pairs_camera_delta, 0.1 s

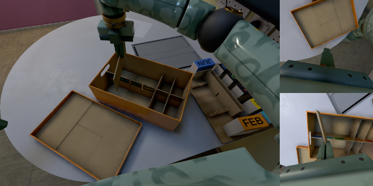R -76 -154 494, 0 54 84, 100 7 -5, 3. L -367 83 327, 25 54 80, 45 66 -60, 0. Base. Head -11 57. Camera 544, 0 -54 -84

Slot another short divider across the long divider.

R: position x=-22 y=-3 z=+4 rotation rx=+0.5 ry=+0.4 rz=+1.5 grip=-3 | L: position x=+1 y=+0 z=+0 rotation rx=+0.0 ry=+0.0 rz=+0.0
